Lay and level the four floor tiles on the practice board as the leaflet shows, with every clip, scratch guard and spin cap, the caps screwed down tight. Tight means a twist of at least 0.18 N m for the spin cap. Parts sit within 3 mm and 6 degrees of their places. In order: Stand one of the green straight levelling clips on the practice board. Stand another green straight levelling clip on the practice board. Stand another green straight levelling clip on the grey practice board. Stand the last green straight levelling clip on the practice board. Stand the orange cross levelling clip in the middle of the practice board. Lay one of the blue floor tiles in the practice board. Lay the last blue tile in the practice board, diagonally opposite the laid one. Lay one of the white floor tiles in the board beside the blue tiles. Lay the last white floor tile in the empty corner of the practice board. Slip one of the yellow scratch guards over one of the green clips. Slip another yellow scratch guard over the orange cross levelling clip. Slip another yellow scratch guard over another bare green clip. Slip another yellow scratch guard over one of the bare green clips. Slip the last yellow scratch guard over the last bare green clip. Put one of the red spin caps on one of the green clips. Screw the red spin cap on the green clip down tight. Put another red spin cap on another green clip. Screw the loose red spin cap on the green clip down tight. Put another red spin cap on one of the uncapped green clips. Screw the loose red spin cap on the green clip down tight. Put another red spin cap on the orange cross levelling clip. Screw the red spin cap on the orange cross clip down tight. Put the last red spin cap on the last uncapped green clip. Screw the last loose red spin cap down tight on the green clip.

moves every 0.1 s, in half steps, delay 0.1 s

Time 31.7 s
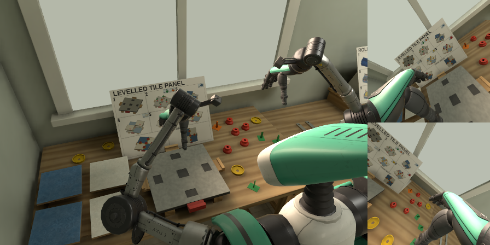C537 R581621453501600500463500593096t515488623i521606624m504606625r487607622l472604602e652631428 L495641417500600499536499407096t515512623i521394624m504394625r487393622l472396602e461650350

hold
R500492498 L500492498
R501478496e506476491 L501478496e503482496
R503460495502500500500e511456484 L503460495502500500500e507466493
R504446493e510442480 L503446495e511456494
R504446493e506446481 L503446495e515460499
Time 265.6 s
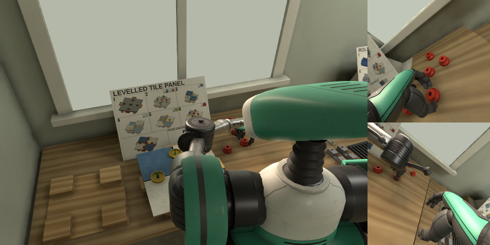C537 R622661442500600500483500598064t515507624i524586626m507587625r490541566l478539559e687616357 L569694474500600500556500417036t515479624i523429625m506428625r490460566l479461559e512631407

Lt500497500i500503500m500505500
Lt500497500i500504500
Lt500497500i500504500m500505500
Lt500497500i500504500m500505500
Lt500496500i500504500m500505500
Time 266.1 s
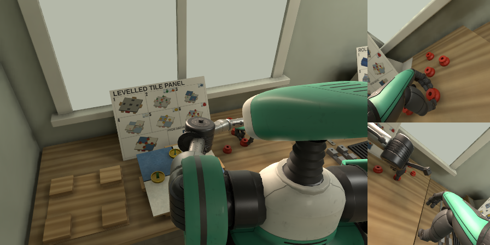C537 R622661442500600500483500598064t515507624i524586626m507587625r490541566l478539559e687616357 L569694474500600500556500417026t515475624i523435625m506434625r490460566l479461559e512631407

Lt500501500i500504500m500499500
Lt500498500i500501500m500501500
Lt500493498i500501499m500503498r500500498l500500499
Lt501490498i500502499m500505498r500500497l500500497
Lt500492498m500504498
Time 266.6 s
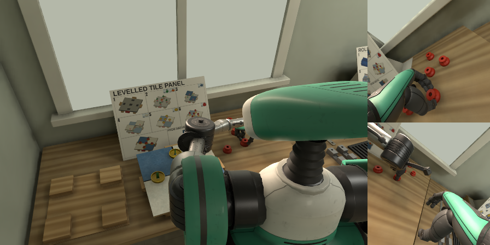C537 R622661442500600500483500598064t515507624i524586626m507587625r490541566l478539559e687616357 L569694474500600500556500417024t515475624i524436625m506436625r490460565l479461559e512631407

Li499503499r500500497l501499497
Lr500500497
Ll501499498
Lt501493499r500500497l500500498
L500496500
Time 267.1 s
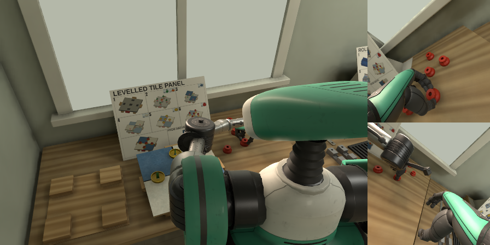C537 R622661442500600500483500598064t515507624i524586626m507587625r490541566l478539559e687616357 L569694474500600500556500417023t515474624i523436625m506436625r490460561l479460554e512631407

L500476500m500504499r500499497l500500498e496498499
L496450499
L483426493500496500500
L466414485500490500500r500499499l500499499
L447416477500484500500t500492498r500499499
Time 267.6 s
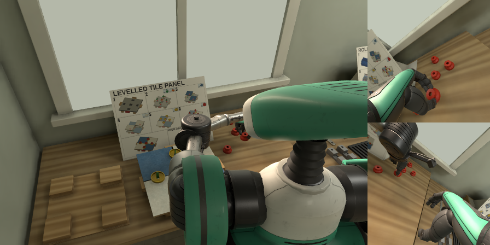C537 R622661442500600500483500598064t515507624i524586626m507587625r490541566l478539559e687615357 L566681473500600501559500419023t516474624i523436625m507436625r490459558l479460552e507627408

L430428472498480500500t500491498i500504499m500505498l500499499
L417444465498476500500t500490498r499499499l500499499e429474498
L409456464498474500500t500489498i499505499e426476493
L406470461498472500500m499506498e423466487
L402480458500472502500r500499499e422452480
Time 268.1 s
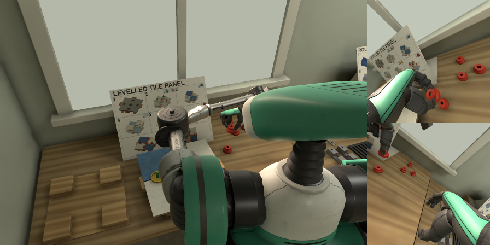C537 R622661442500600500483500598064t515507624i524586626m507587625r490541566l478539559e687616357 L545667464501600501575500433023t515474624i523436625m506436625r489458556l478458551e488620407

L400492458500472502500e423442475
L400498458498470500500e427442469
L400500460496470499500e434440464
L398502459498470502500e439440459
L398506457498470502500e438454455
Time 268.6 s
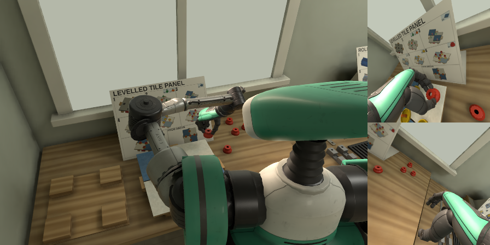C537 R622661442500600500483500598064t515507624i524586626m507587625r490541566l478539559e687615357 L519666453500600501589500455023t515474624i523436625m506436625r490457556l478458551e469605398

L400510458498470500500e438482455
L402518458498472500500e436508455
L404522460498474502500e440512453
L421526466498478502500
L442518476500482500500
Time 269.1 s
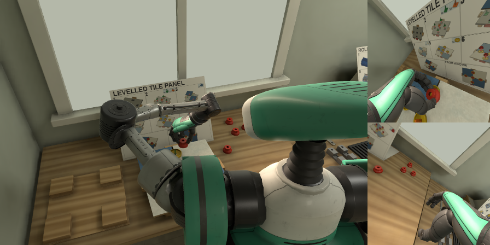C537 R622661442500600500483500598064t515507624i524586626m507587625r490541566l478539559e687615357 L495670443500600500597500477023t515474624i523436625m506436625r490457556l478458551e454605386

L468512486t500491498i500504499m500505499
Lt500493498i500503499m500504499
L500500500498498502500
hold
L502500500500500500500
